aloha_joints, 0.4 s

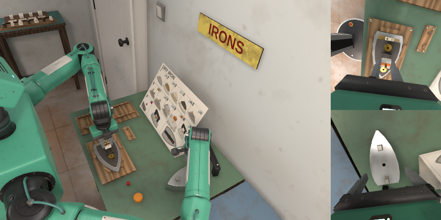R joints 81 40 -81 92 -97 93 58, 637 -219 71, 1 0 -100, 12 99 1, 110. L joints 96 31 -99 134 89 -83 12, 367 81 86, 1 2 -100, 100 -1 1, 28. Torso joints 579. Base. Camera 201 -642 936, 41 62 -67, 85 -52 4
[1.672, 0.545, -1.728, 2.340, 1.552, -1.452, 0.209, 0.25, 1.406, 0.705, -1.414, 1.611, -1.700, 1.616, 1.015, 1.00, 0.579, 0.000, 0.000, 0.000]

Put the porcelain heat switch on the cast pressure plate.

[1.639, 0.535, -1.754, 2.338, 1.503, -1.437, 0.223, 0.20, 1.406, 0.706, -1.414, 1.611, -1.699, 1.615, 1.015, 1.00, 0.580, 0.000, 0.000, 0.000]
